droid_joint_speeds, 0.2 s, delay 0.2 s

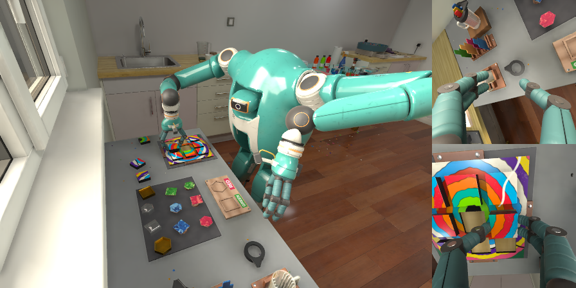R joints 59 50 -50 117 68 -100 81, 394 -160 35, 0 -1 -100, 98 -18 0, 42, tips 0 -30 145, 12 29 146, -12 29 147. L joints 61 113 -58 140 -112 63 -72, 379 407 165, 42 19 -89, -56 -72 -42, 52, tips 0 35 145, 12 -34 146, -12 -34 146. Torso joints 466. Base. Camera 726 634 598, -49 -68 -54, -83 56 6

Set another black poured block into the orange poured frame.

[-0.02, -0.01, -0.02, -0.03, -0.04, 0.03, -0.03, 0.78, 0.000, 0.000, 0.000, 0.000, 0.000, 0.000, 0.000, 0.000, 0.000, 0.00, 0.00, 0.00, 0.00, 0.00, 0.00, 0.00, 0.59, 0.000, 0.000, 0.000, 0.000, 0.000, 0.000, 0.000, 0.000, 0.000, 0.000, 0.000, 0.000, 0.00]
